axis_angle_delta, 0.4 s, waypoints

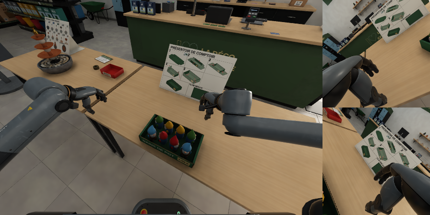R 502 -206 911, 10 -1 -100, 99 -4 10, 62, tips 17 7 124, 27 86 125, 6 86 125, -16 86 121. L 531 309 913, 10 -4 -99, -92 37 -10, 62, tips 17 -7 124, 27 -86 125, 6 -86 124, -16 -87 121. Base. Head 0 48. Camera 129 0 1344, 67 0 -74, 0 -100 0

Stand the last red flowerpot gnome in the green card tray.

right position: 1.8 -8.7 -0.3; rotation: 0.01 0.01 1.00 20.7; gripper: 6.3; thumb: 0.0 0.0 0.0; index: 0.0 0.0 0.0; middle: 0.0 0.0 0.0; ring: 0.0 0.0 0.0
left position: 0.0 0.0 0.0; thumb: 0.0 0.0 0.0; index: 0.0 0.0 0.0; middle: 0.0 0.0 0.0; ring: 0.0 0.0 0.0
base: 0.0 0.0 0.0
